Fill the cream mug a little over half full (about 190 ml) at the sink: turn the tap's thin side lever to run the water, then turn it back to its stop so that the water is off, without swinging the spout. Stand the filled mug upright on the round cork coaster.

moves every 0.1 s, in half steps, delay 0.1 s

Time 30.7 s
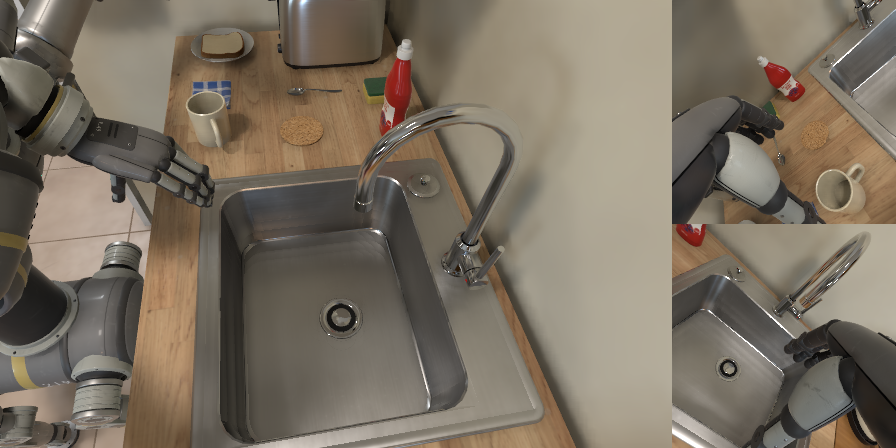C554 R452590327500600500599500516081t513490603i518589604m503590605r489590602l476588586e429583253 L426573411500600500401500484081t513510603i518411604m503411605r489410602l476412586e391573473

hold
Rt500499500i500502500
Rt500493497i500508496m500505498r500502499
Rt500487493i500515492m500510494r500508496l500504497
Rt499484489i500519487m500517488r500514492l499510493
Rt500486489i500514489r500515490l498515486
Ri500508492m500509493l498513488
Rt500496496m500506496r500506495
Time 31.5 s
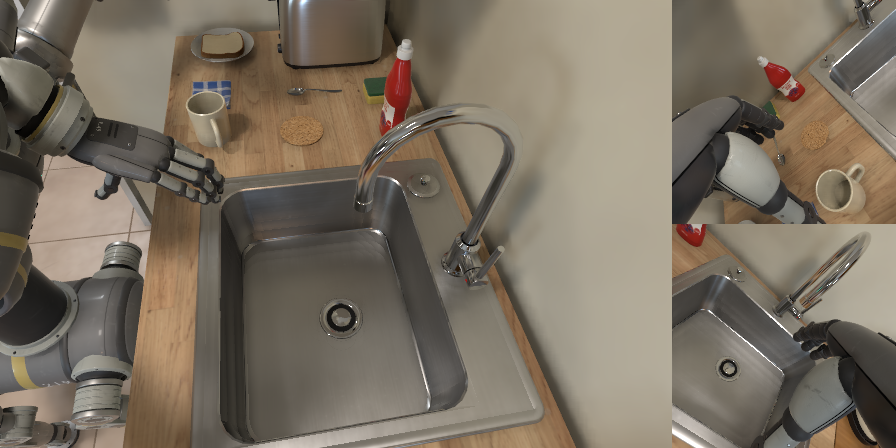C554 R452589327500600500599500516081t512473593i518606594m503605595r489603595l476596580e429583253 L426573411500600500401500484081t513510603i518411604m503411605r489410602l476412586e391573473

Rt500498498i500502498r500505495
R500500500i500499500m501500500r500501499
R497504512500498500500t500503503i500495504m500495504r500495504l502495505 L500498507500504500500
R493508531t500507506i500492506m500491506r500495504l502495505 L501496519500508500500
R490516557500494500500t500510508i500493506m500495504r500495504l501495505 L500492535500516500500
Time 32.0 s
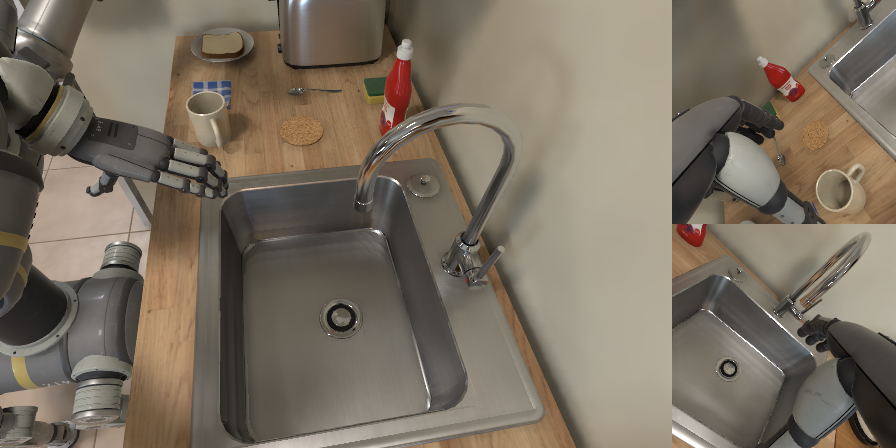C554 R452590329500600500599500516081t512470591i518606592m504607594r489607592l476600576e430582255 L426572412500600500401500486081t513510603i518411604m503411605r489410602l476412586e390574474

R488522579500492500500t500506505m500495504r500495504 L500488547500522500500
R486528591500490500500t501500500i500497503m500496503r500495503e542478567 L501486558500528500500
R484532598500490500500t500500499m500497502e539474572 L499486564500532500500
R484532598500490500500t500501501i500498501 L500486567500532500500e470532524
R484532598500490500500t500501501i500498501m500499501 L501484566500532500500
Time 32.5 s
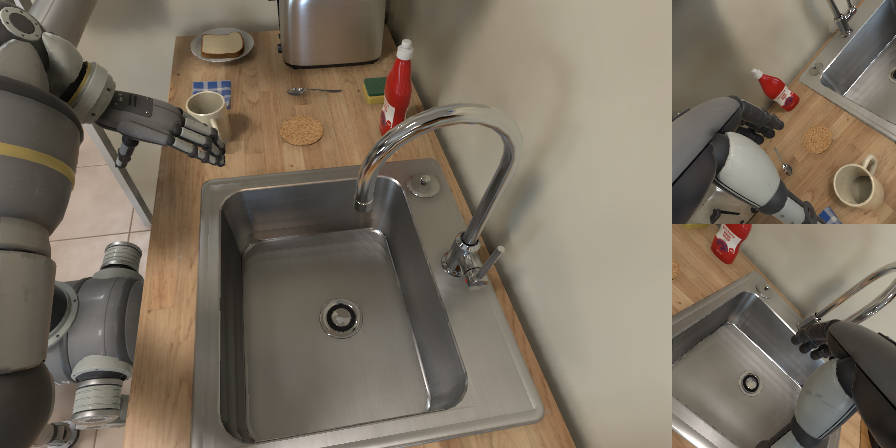C554 R449596349500600500597500523081t513477596i518600598m503600599r489600596l476596580e438577268 L426570424500600500400500507081t513510603i518411604m503411605r489410602l476412586e385582479

R482532598501490498500t500504502i500496501m500498501 L499482562500532500500
R483538597500490500500t500501501i500500499m499500500 L500488556500528500500
R487538597502490501500i500501499m500501499 L502492543500522500500
R485538596502490501500 L502492529500514500500
R481536596503490499500i500501500 L498494515500508500500
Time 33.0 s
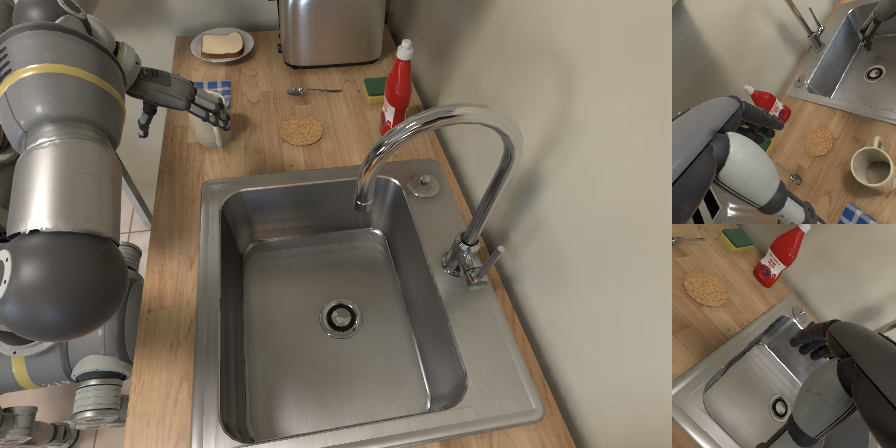C554 R444606377500600500595500533081t513479598i518598598m503600599r489600596l476596580e448574297 L426566440500600499406500534081t513510603i518411604m503411605r489410602l476412586e380588483

R482538594500490500500
R484542595500490500500
R485542596500490500500
R484542595501490498500e495508588
R483544592501490498500
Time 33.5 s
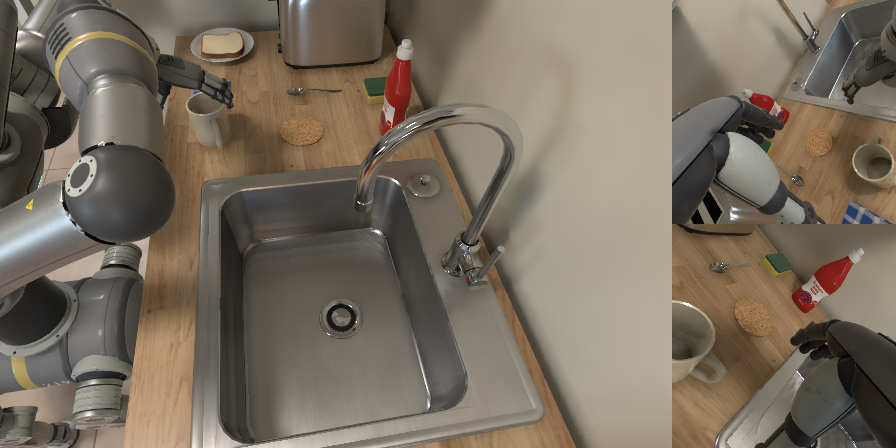C554 R440617403500600499591501541081t513479598i518599598m503600599r489600596l476596580e450577322 L426565441500600500407500536081t513510603i518411604m503411605r489410602l476412586e380588483

R485542589502490501500 L500500500
R485540584502492501500
R490534568501494498500
R490524548501494498500
R495512525
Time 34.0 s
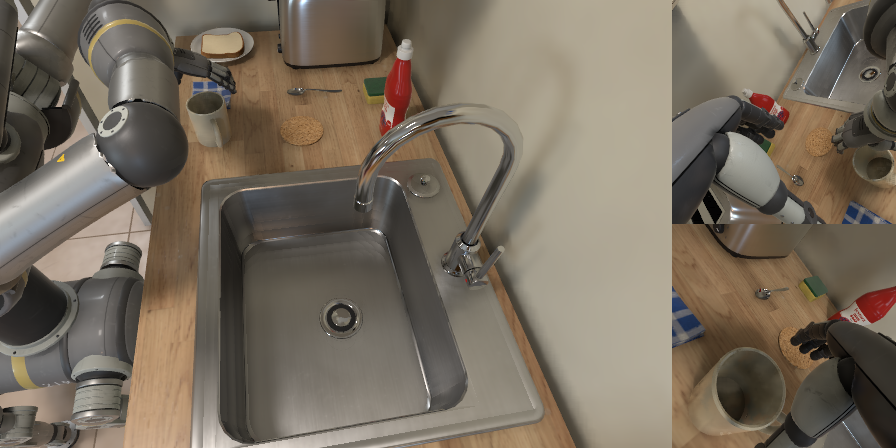C554 R436626423500600499588500547081t513479598i518599598m503600599r489600596l476596580e447581338 L426565442500600500407500536081t513510603i518411604m503411605r489410602l476412586e380588483

R499506509
hold
R500500500
hold
hold
R500512500t500503501i500498501m500498501r500499501l500498501
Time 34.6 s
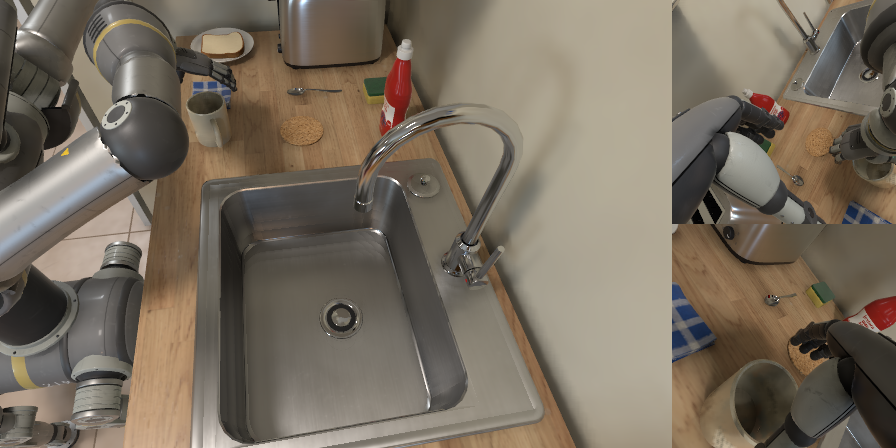C554 R436628426500600500587500549081t513479598i518599598m503600599r489600596l476596580e447582341 L426565441500600500407500536081t513510603i518411604m503411605r489410602l476412586e380588483

R501526498t500505502i500496503m500495503r500496503l500497502
R501538498
R502542501t500506502i500497501m500499500r500497502
R500536500t500498499i500498501m500500501
R500526500t500499500m500499501
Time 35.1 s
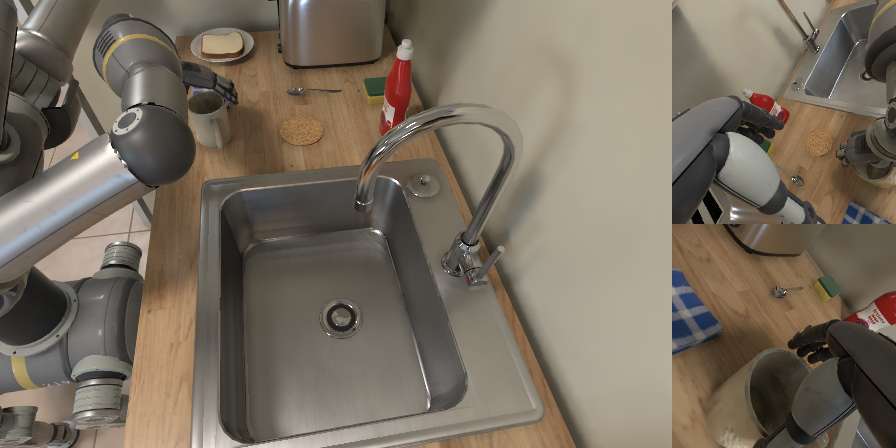C554 R436637426500600500587500549081t513485600i518594601m503596601r490596599l477591584e448586342 L426565441500600499407500536081t513510603i518411604m503411605r489410602l476412586e380588483

R500514500t500504501i500495502m500498501
Rt500501500i501500500m500499500
Ri500501499l500501499
Ri500503499
Rt500500501i500500501m500499501r500498501l499496502
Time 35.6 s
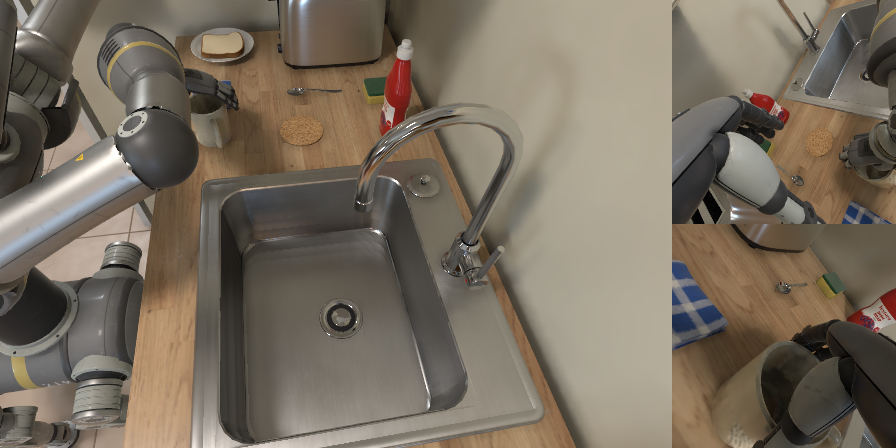C554 R436639426500600500587500549081t513485600i518594601m503595602r490596599l477590584e448587342 L426565441500600500407500536081t513510603i518411604m503411605r489410602l476412586e380588483

Rt500504503i500495503m500496503r500495503l499495503
Rt500507504i500491504m500492503r500492503l499494504
Rt500510503i500489503m500490502r500490502l500495503
Rt500501500i500499501m500489501r500489501l500496502
Rt500499499m500489500r500489500l500496502
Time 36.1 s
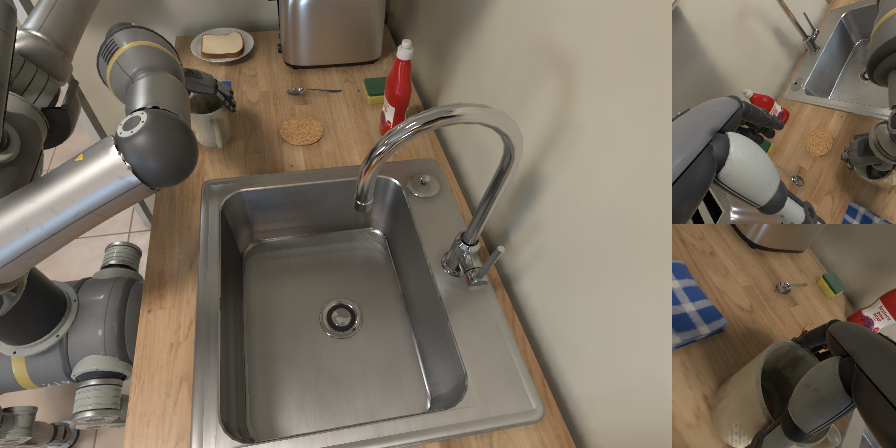C554 R436639426500600500587500549081t513488602i518588604m504584605r490584602l477580590e448587342 L426565441500600500407500536081t513510603i518411604m503411605r489410602l476412586e380588483

Rt500504501i499494501m500499500r500496500l500501500
Rt500519504i499485503m500499500r500499500
Rt501531504i499481503m500496500l500501499
Rt501533503i500483503m500492501
Rt500529502m500491500r500495500
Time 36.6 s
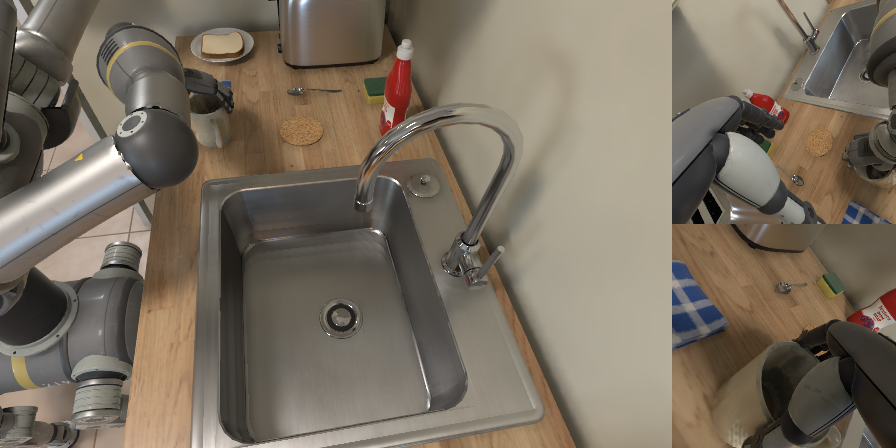C554 R436639426500600500587500549076t513494604i518583605m503582605r489580602l477579590e448587342 L426565441500600500407500536081t513510603i518411604m503411605r489410602l476412586e380588483

Ri499482502m500490500r500494500
hold
Rr501496500
hold
R501498498
R501480498t499527502i499485502r500497500
R502460497
R514444480
R530444457m501490500r501495500
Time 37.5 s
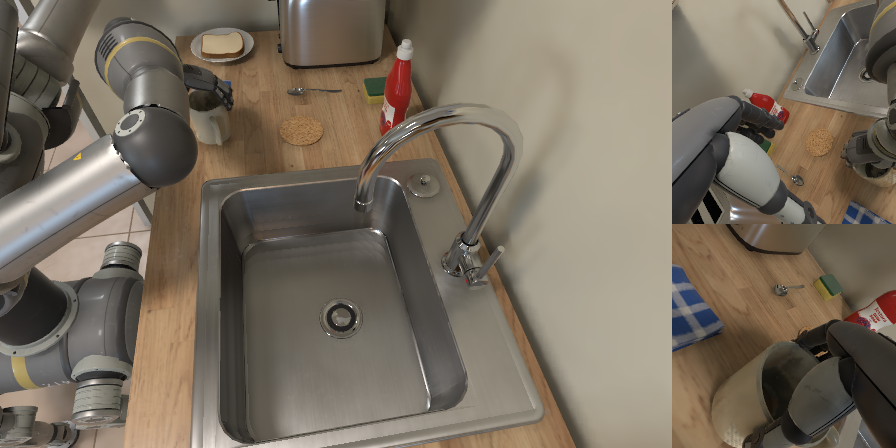C554 R436634425500600500587500549073t513496604i518581606m503582606r489579602l477578591e448584339 L426565441500600499407500536081t513510603i518411604m503411605r489410602l476412586e380588483

R548464431500498500500
R559486416
R563498409499498502500t498525502
R563498409
R564498407500498500500
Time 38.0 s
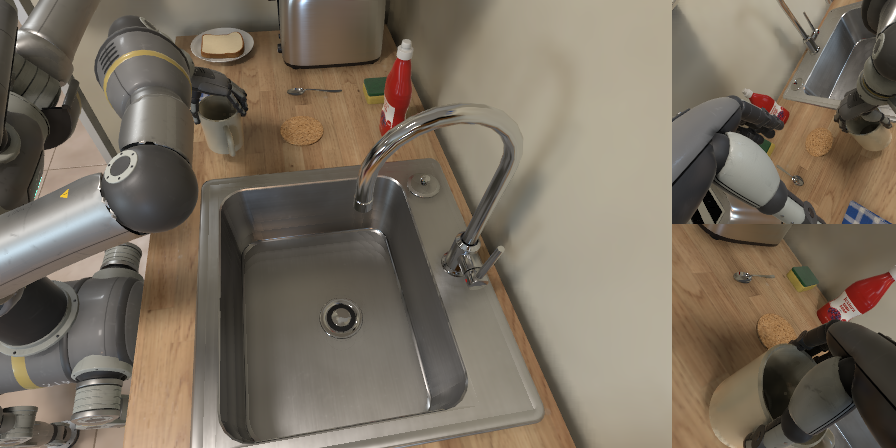C554 R450628406500600500587500550073t512496604i518581606m503582606r489579602l477578591e454585314 L426565441500600499407500536081t513510603i518411604m503411605r489410602l476412586e380588483

R564498407
R563498409500498500500
R563498409e489518401
R563498409498498499500e482518404
R563498409498496499500e478520408
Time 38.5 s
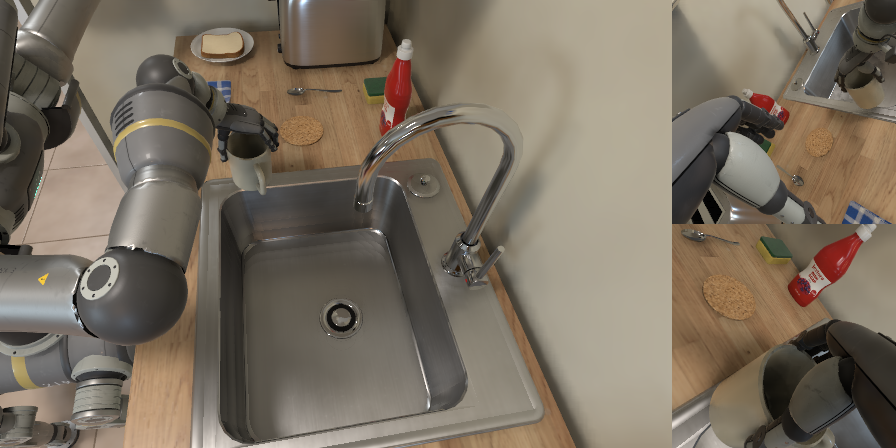C554 R465628384500600501586500551074t512495604i518581606m503582606r489579602l477578591e454589292 L426565441500600499407500536081t513510603i518411604m503411605r489410602l476412586e380588483

R563498409e475524413
R565502409e471528418
R565512413500498500500i498486502r502494501e470528429
R565522417e473530440
R565540425e477534452
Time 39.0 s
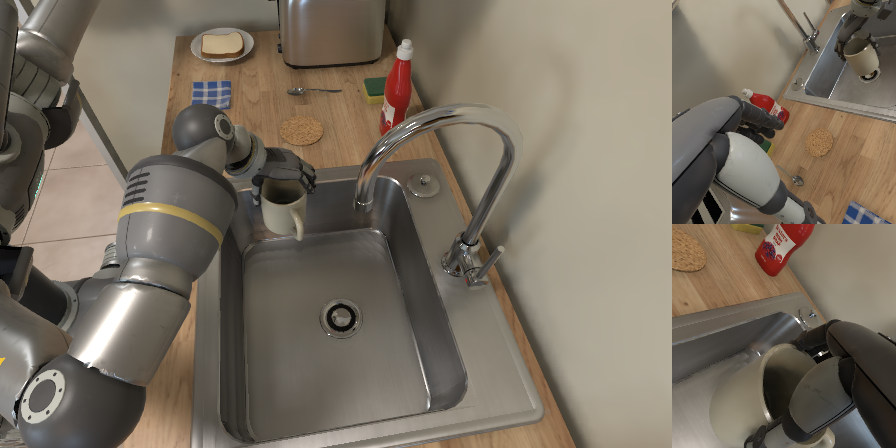C554 R483629359500600500585500553074t512495604i518582606m503582606r489579602l477579590e447596269 L426565441500600499407500536081t513510603i518411604m503411605r489410602l476412586e380588483

R568558436500498500500e483538462
R563572449
R558580457498498499500
R555586465
R553590469t500525502
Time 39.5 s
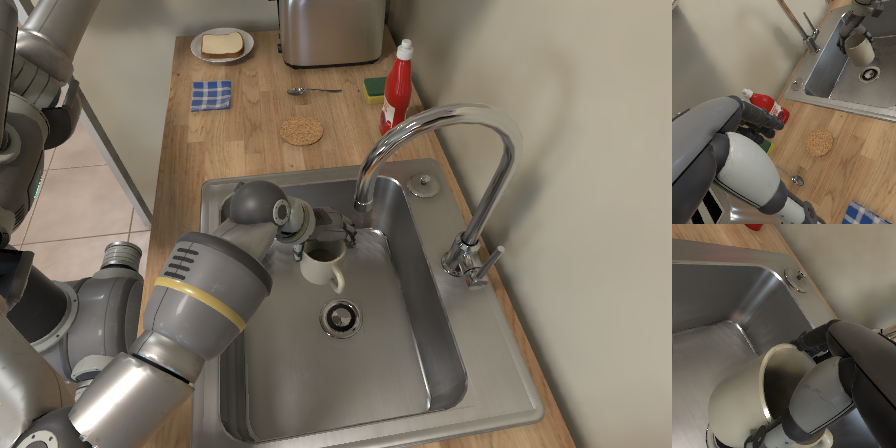C554 R501647342500600500583500555074t512495604i518582606m504582606r489579603l477579590e443609260 L426565441500600500407500536081t513510603i518411604m503411605r489410602l476412586e380588483

R546588474500500500500
R538584478
R524578486e503528506
R514570492e503524506
R506554497e502520504
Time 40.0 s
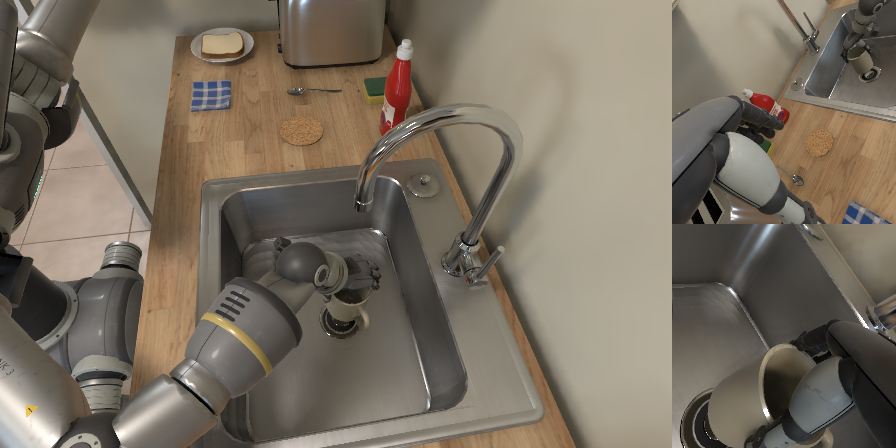C554 R511670336500600500583500555074t512495604i518582606m504582606r489579603l477579590e444618262 L426565441500600500407500536081t513510603i518411604m503411605r489410602l476412586e380588483

R501540498
R500520500
R498504499500498500500
R500496500
hold
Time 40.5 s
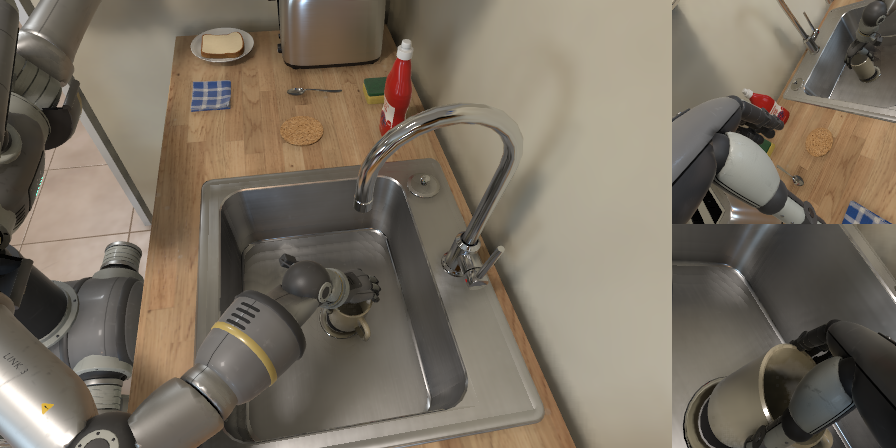C554 R511678336500600500583500556074t512495604i518582606m504582606r489579603l477579590e444620262 L426565441500600500407500536081t513510603i518411604m503411605r489410602l476412586e380588483

R499500502
R500506500
R500514500
R500518500t501525502m500490500
R500518500t501519502i499489502m500492500r501496500
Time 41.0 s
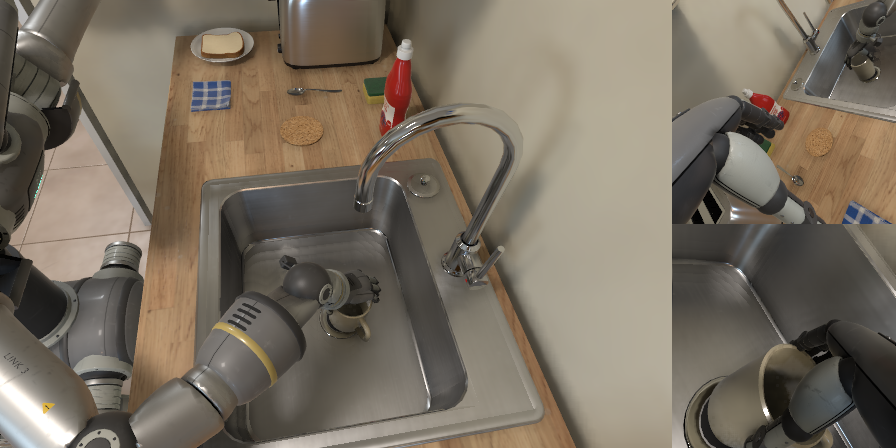C554 R512679336500600500583500556074t512495604i518582606m504582606r489579603l477579590e444621262 L426565441500600500407500536081t513510603i518411604m503411605r489410602l476412586e380588483

R498516499t500506501i500496501m500498500r500499500l500501500
R499514497t498500500i499500500m500501500r500501500
Rt498500500i499500500
Ri499500500m500501500r500502500l500501500
Rt499502501i500500501m500501500l500501499
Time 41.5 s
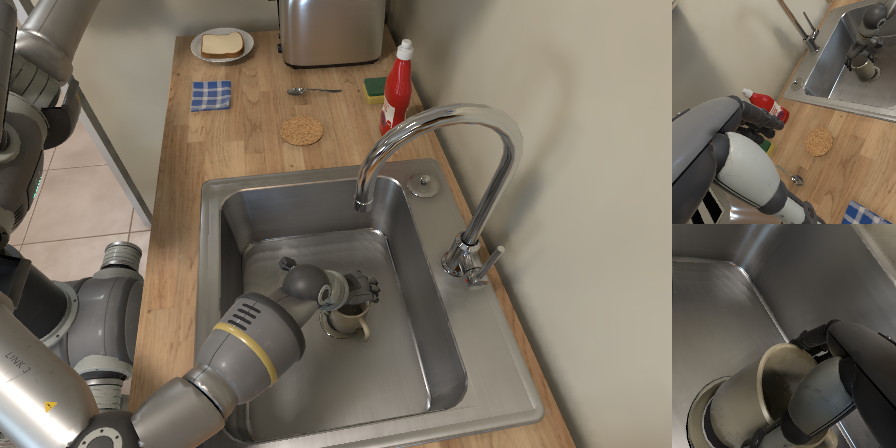C554 R511681337500600500583500556080t513491603i518585605m503583606r489580603l477579590e444622263 L426566441500600499407500536081t513510603i518411604m503411605r489410602l476412586e380588483

Rt499500500i500501500m500503500r500503500l500503499
Rt499497499i500505498m500507499r500509500l500506497
Rt499494497i499509496m500510497r500512497l500510495
Rt499493497i499510495m500509497r500510497l499512493
Rt500495497
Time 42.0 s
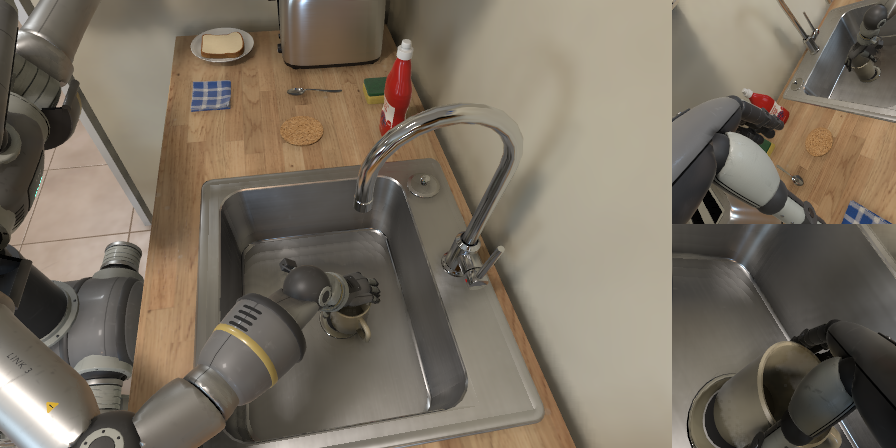C554 R512682336500600500583500556081t512485601i518593602m503591604r489591601l477586587e444622263 L426565441500600500407500536081t513510603i518411604m503411605r489410602l476412586e380588483

Rt500499499i500500499r500503499
Rt501501500i500498501
Rt500502501
Ri500499501
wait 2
R500478500
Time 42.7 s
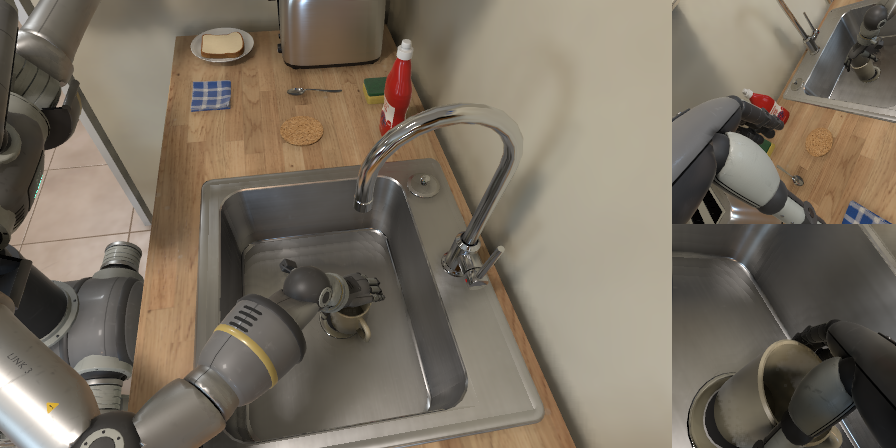C554 R511682336500600500583500556081t512484600i517595601m503595603r489595600l476593582e444622263 L426565441500600500407500536081t513510603i518411604m503411605r489410602l476412586e380588483

R500452500t501502501i500497502m500498501r501497501l501495504
R501424498t501505503i500494503m500494502r501494503l501492505
R501408494502502501500t500508504i500491504m500491503r500491502l501491506
R504404477510510503500t500510503i500489502m500489501r500489501l500492504
R507414456518516508500t500511502i500489501m500489501r500489500l500494503e476468470
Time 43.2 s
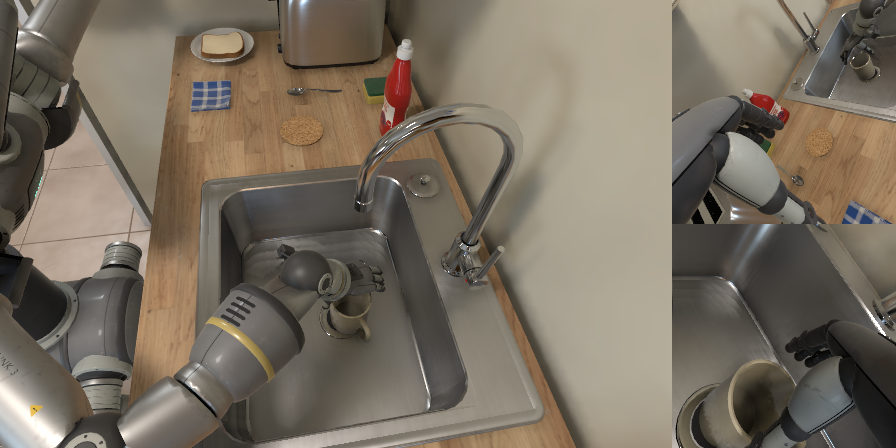C554 R512665335500600501584500555081t513490603i517588605m503588605r490588602l477585588e443615260 L426565441500600499407500536081t513510603i518411604m503411605r489410602l476412586e380588483

R512426440524520510500t500508501i500490500m500489500r500489500l500494503
R515436435526524511500t500506500i500491500m500490500r500489500l500494502
R515446435526524511500t500507500i500491500m500489500r500489500l500491501
R516446437526524511500t500508500i500490500m500489500r500489500l500494500
R521448445527524509500t500510500i500495500m500495500r500495500l500496500
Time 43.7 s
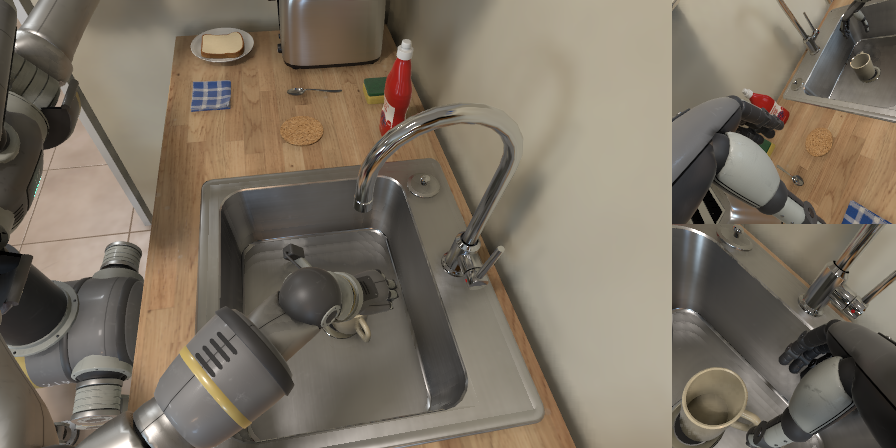C554 R515647320493597524593498537055t513503605i517571605m503570605r490570602l477571592e435612251 L426565441500600499407500536081t513510603i518411604m503411605r489410602l476412586e380588483

R525452454528524507500t500510500i500495500m500495500r500496500l500496500
R532460465529522506500t500503500m500498500
R537464473530522504500t500511499i500491499m500494499
R541466482530522501500t500501500i500499500m500499500
R545470491530522501500t500503500i500499500m500499500
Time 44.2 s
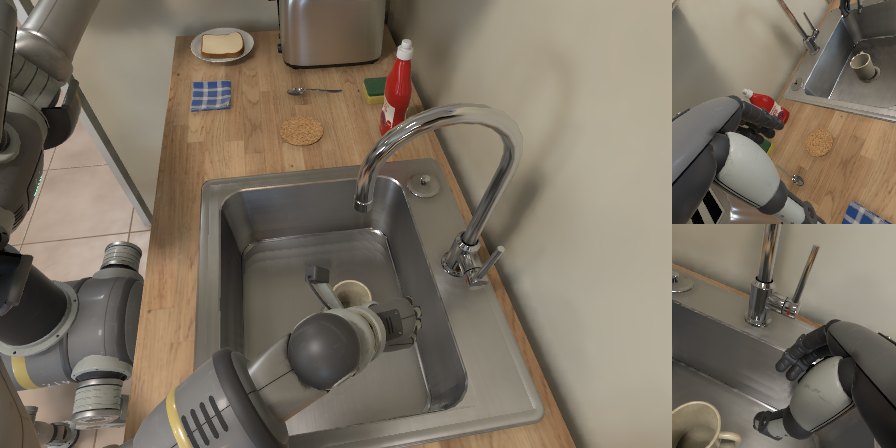C554 R523635311496586550599496515033t513516605i517561605m503562605r490564602l477566592e433612249 L426565441500600500407500536081t513510603i518411604m503411605r489410602l476412586e380588483

R548474498531522499500t500498500i500503500m500502500
R550478502531522499500m500501500
R553478505532522498500e518500517
R553480508532522498500
R553480508530522497500
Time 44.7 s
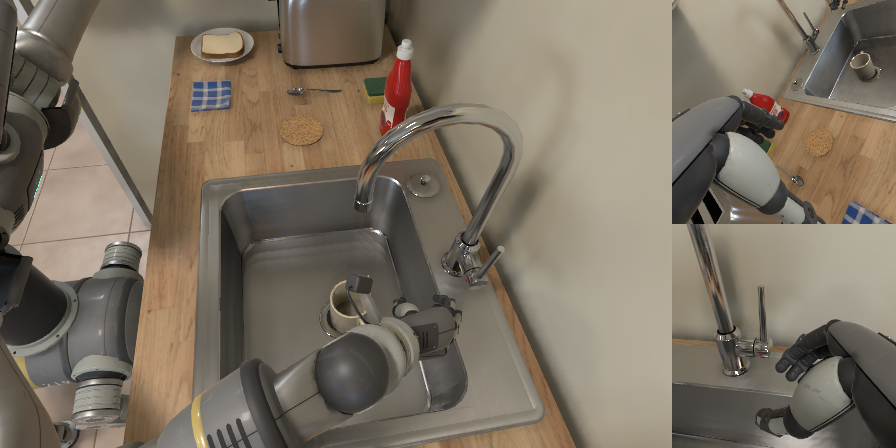C554 R535628311507571570600494496036t513515605i517564605m503564605r490564602l477566592e437613253 L426565441500600500407500536081t513510603i518411604m503411605r489410602l476412586e380588483

R552480510530522497500
R552480510532522498500
R552480510532520498500
R551482509529520498500
R546484509524518498500
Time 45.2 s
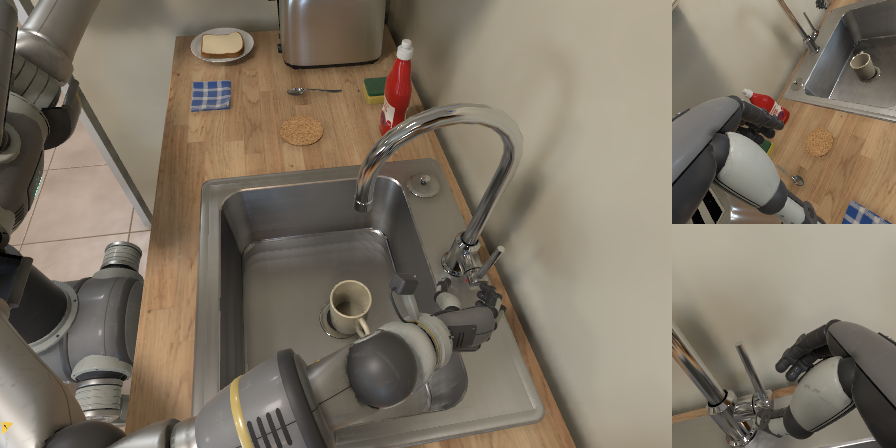C554 R550622314523548584597496475037t513514605i517564605m503564605r490564602l477566592e443615260 L426565441500600500407500536081t513510603i518411604m503411605r489410602l476412586e380588483

R535488507520514498500
R523492504514510499500
R511496502507506500500
hold
hold
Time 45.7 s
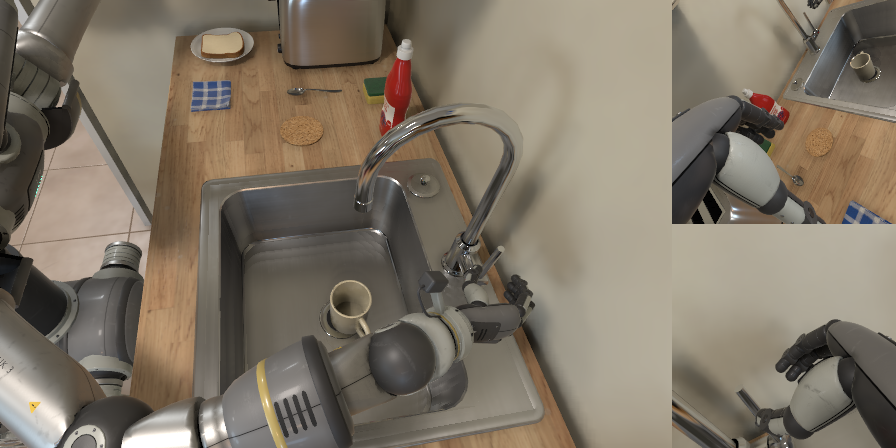C554 R558618316533534588593501464037t513514605i517564605m503564605r490564602l477566592e446616265 L426565441500600500407500536081t513510603i518411604m503411605r489410602l476412586e380588483

hold
R505506515t500502500i500499500m500499500r500498500l500499500
R511512529t500505500i500496500m500495500r500495500l500495500
R515516541t500505500
R515516541t500501500i500501500m500501500
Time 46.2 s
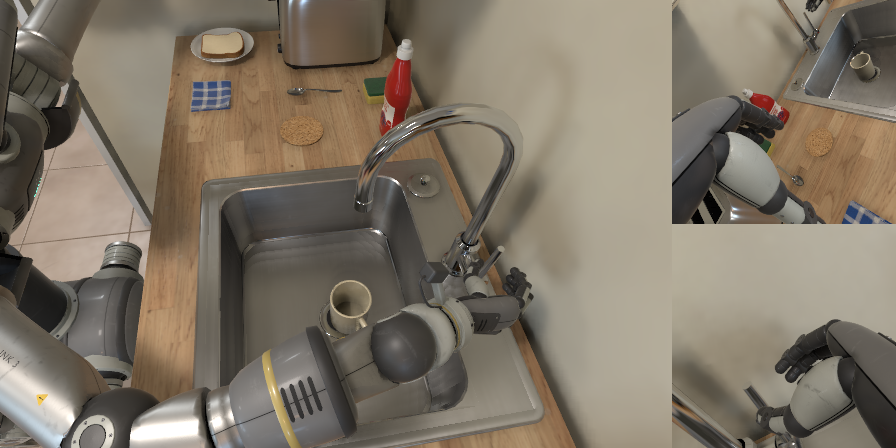C554 R560620321534534588593500464030t513518605i517561605m503560605r490560602l477562592e449616269 L426565441500600500407500536081t513510603i518411604m503411605r489410602l476412586e380588483

R514514536t500506499i500497500m500499500
R509510528t500501500i500499500
R505506515t500503500i500499500m500499500
Rt500509498i500496499m500497499
Rt499500500i501500500m500499500
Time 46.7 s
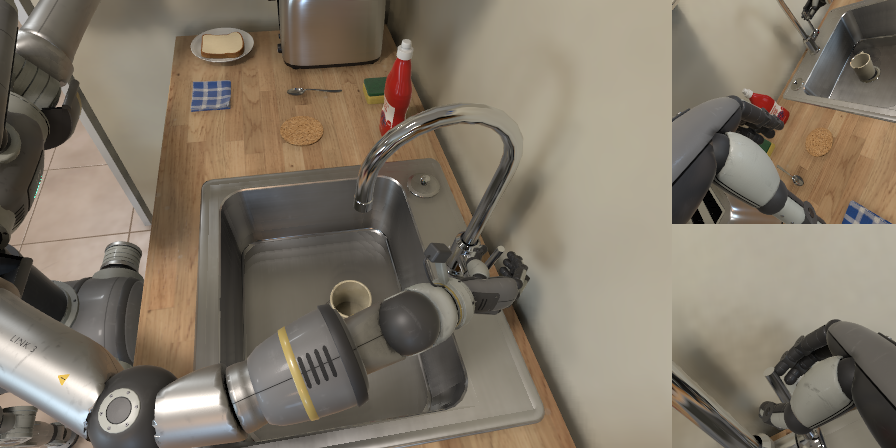C554 R562622327534534588593500464026t513521604i517560605m503559605r490559602l477561592e451617273 L426565441500600500407500536081t513510603i518411604m503411605r489410602l476412586e380588483

Rt500499500r500499500l500498500
Rt500500501i500498501m500496501r500495500l500495500
R500500500
Rt500503500i500496500m500495500r500495500l500495500
Rt500504500i500494500m500494500r500495500l500495500
Rm500494500r500495500l500495500
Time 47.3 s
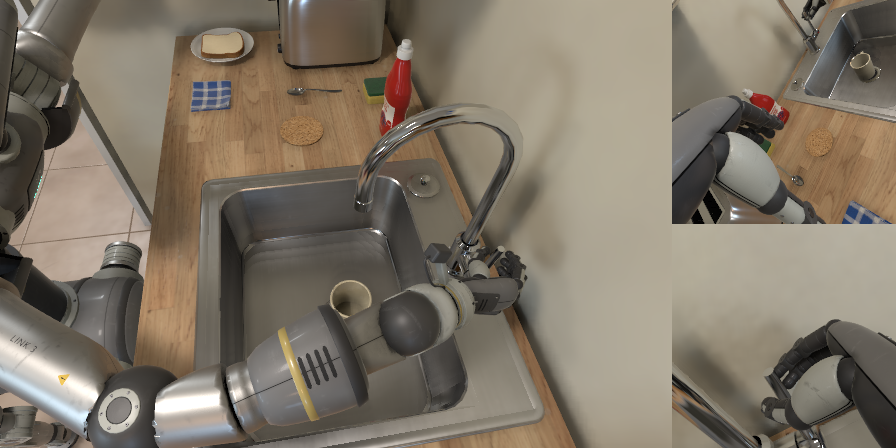C554 R562622327534534588593500464016t513526604i518555605m503553605r490554602l477555592e451617273 L426565441500600500407500536081t513510603i518411604m503411605r489410602l476412586e380588483

Rt500503500i500495500m500495500r500495500l500495500
Rt500502500m500499500l500497500
Rt500506498i500496499m500498499r500495500l500495500
Rt501513495i499493497m500496497
Rt501510497i500496498m500497498
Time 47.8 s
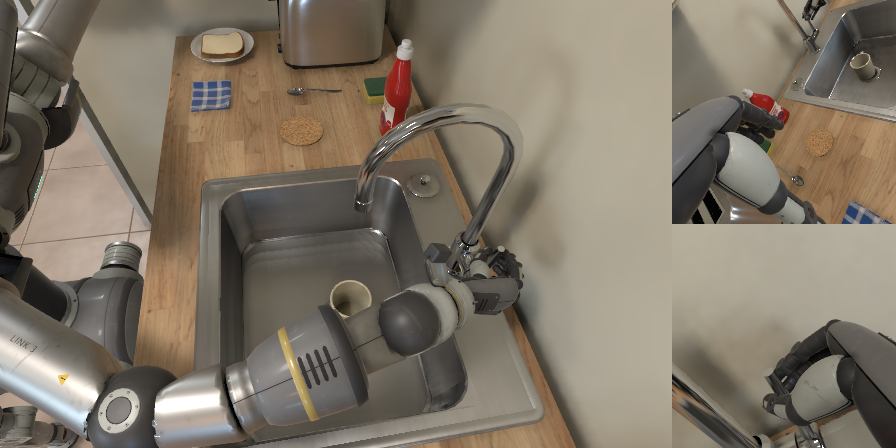C554 R562622327534534588593500464008t513529604i518549605m503549606r490547602l477549592e451617273 L426565441500600500407500536081t513510603i518411604m503411605r489410602l476412586e380588483

Rt501510497i500497499m500496499r500497499
Rt501513496i500497499m501496499
Rt501515494i499495498m501495498r501496498
hold
R498500499t501515494i500494498m500494497l500498500
R492500498t501514495i500495499m500494498r500497499
R482500494
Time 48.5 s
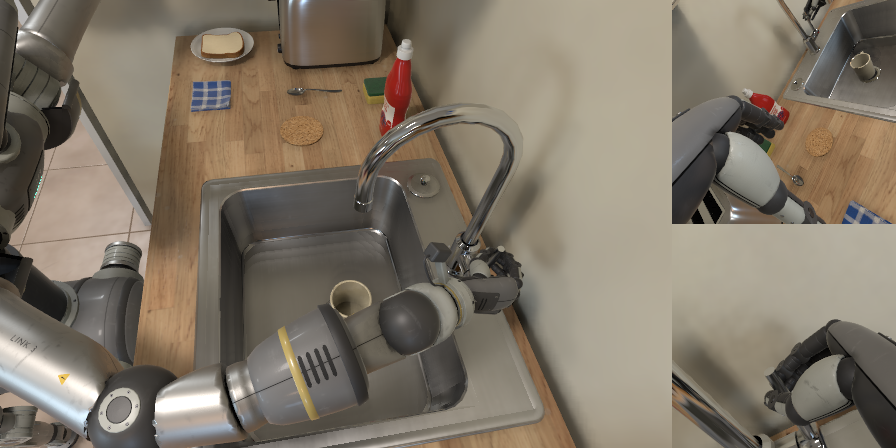C554 R562623327534534588593500464003t513531604i517546604m504548605r490547602l477545592e451616273 L426565441500600499407500536081t513510603i518411604m503411605r489410602l476412586e380588483

R471504494t500512495
R465508493t500510496i500496498
R465510493t501509497i500498499m500494497e477486464
R471512494t502508498i500500499
Ri500501500r501493497
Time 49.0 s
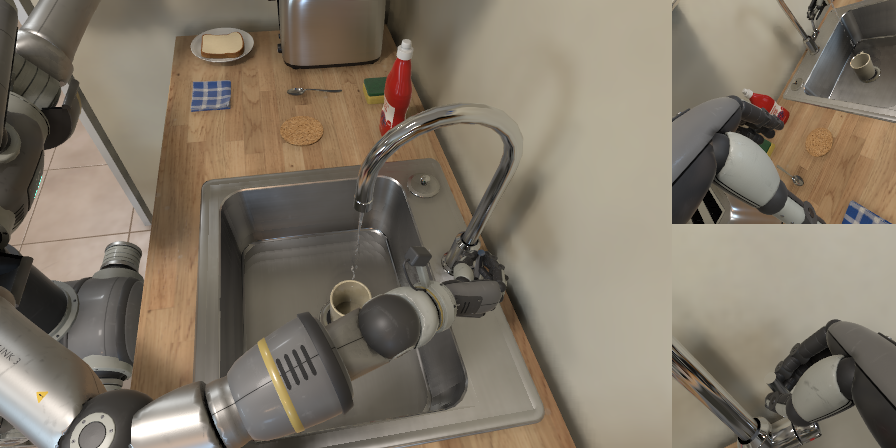C554 R555623326534534588593499464005t511530604i518545604m504550606r489550604l477544592e446614264 L426565441500600499407500536081t513510603i518411604m503411605r489410602l476412586e380588483

R491506499t503510497
Rm500492497
Ri500497500r501493497
hold
hold
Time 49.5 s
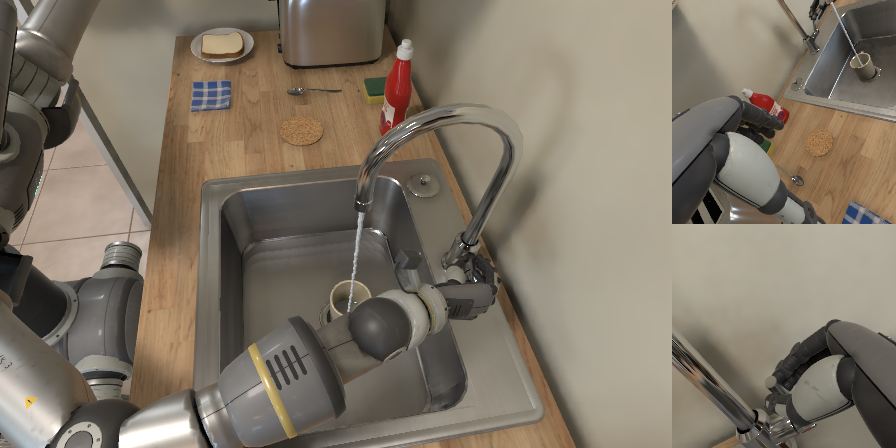C554 R554624326534534588593499464006t512529604i518545604m504551607r489550603l477544592e445614264 L426565441500600500407500536081t513510603i518411604m503411605r489410602l476412586e380588483

Ri500499499m500493497r501494498
Rt503508497i500500499r501495498
Rt503507498i500501500m500494497
Rt503508498m500493497r501493497
Rt503511497i500498500m500492497
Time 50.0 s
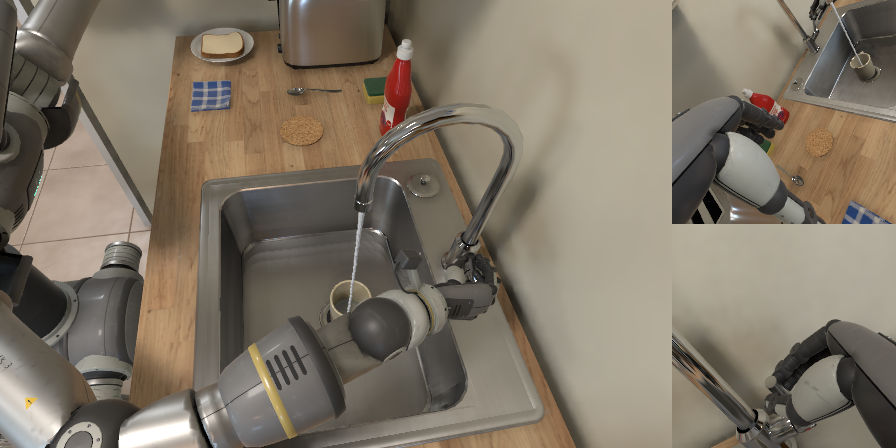C554 R554624326534534588593499464007t512529604i518546604m504551607r489550603l477544592e445614264 L426565441500600499407500536081t513510603i518411604m503411605r489410602l476412586e380588483

Ri499497499
hold
Rt503510497r501494497
Rt503509497i500499499m500493497
hold
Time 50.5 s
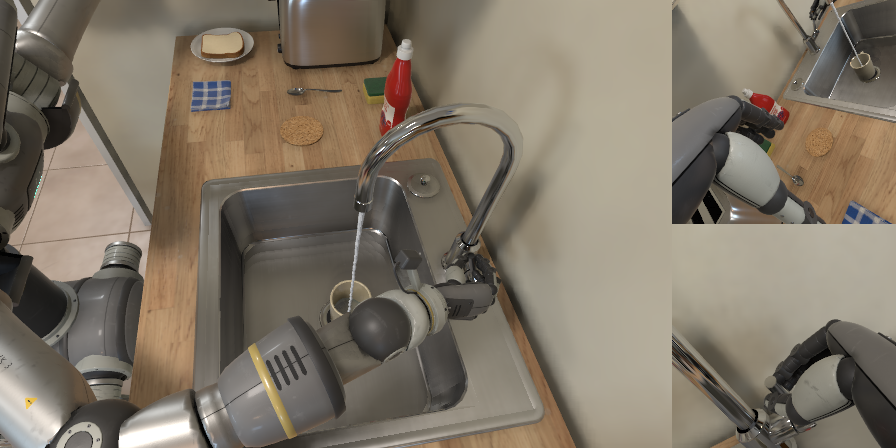C554 R554624326534534588593499464006t512529604i517545604m504551607r489550603l477544592e445614264 L426565441500600500407500536081t513510603i518411604m503411605r489410602l476412586e380588483

Rt503508498i500499500r501495498
Rt503509497m500492496
hold
hold
hold
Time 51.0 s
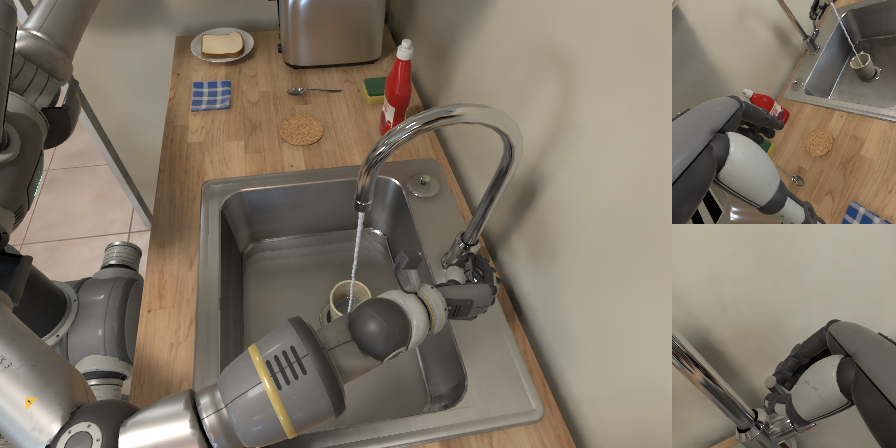C554 R554624326534534588593499464007t512529604i517545604m504551606r490550602l477544592e445614264 L426565441500600500407500536081t513510603i518411604m503411605r489410602l476412586e380588483

hold
hold
hold
hold
hold
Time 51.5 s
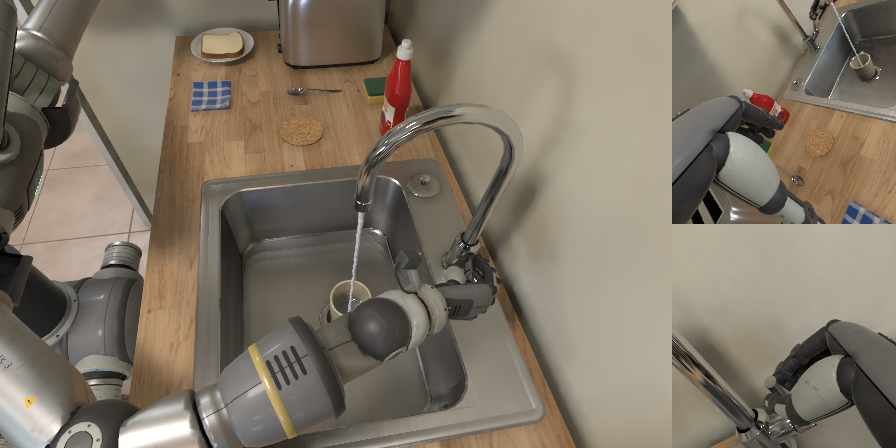C554 R554624326534534588593499464007t512529604i517545604m504551606r490550602l477544592e445614264 L426565441500600500407500536081t513510603i518411604m503411605r489410602l476412586e380588483

hold
hold
hold
hold
hold
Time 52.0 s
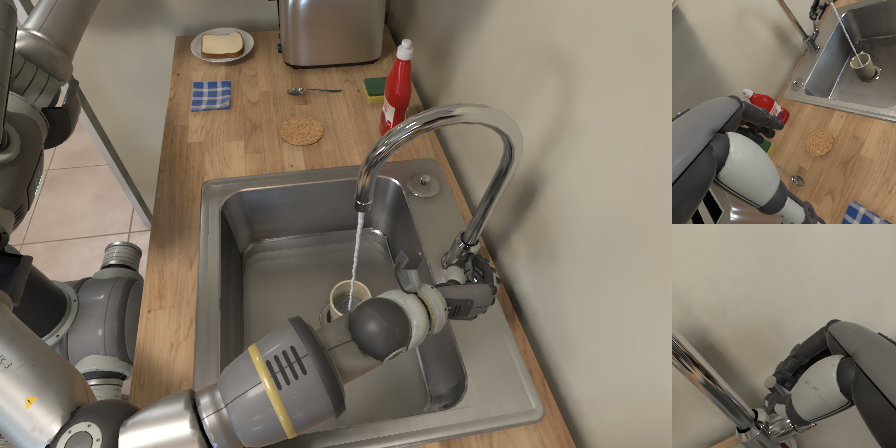C554 R554624326534534588593499464007t512529604i517545604m504551606r490550602l477544592e445614264 L426565441500600500407500536081t513510603i518411604m503411605r489410602l476412586e380588483

hold
Rt504510497m500491496
hold
hold
hold
